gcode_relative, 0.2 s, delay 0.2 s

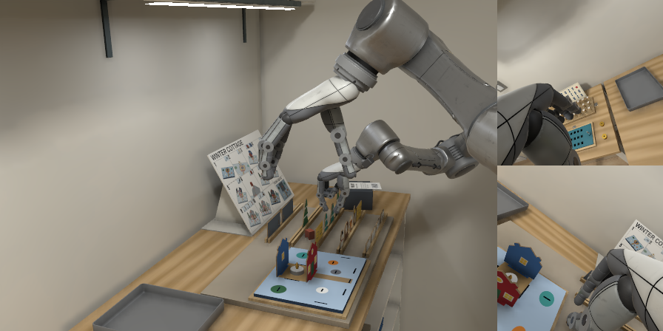R 540 -310 977, 6 -1 -100, 95 -30 6, 4, tips 16 35 134, 17 65 135, 7 47 80, -11 43 71. L 588 251 1249, 0 0 -100, -100 0 0, 104, tips 9 10 133, 25 -112 135, 6 -113 135, -11 -113 131. Base. Camera 575 996 1465, 14 -95 -27, -99 -13 -3

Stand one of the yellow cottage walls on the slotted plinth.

T1 G91 G1 X14.5 Y-37.6 Z-14.9 A-0.3 B0.5 C0.5 S5.1
T2 G91 G1 X0.4 Y-0.1 Z-0.1
